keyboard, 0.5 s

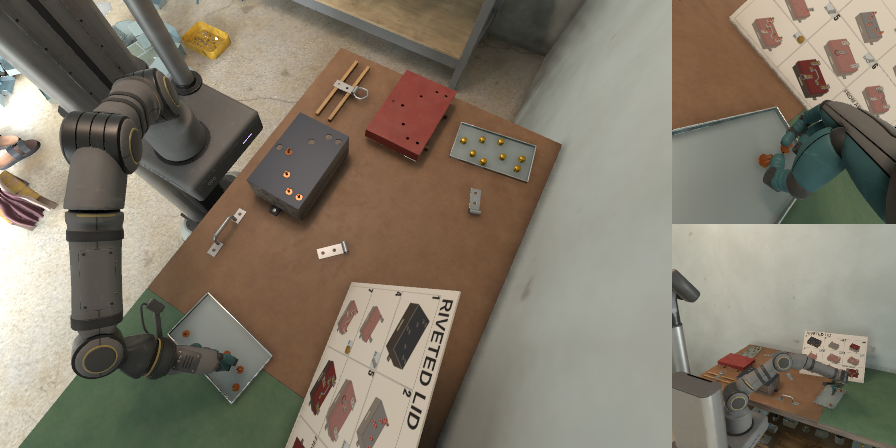R -234 675 -30, 13 99 1, 95 -12 -28, 6, tips 15 26 90, 15 53 92, 6 36 62. Base. Camera 702, -1 94 35, 100 1 0

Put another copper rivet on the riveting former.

> d1 f1 w1
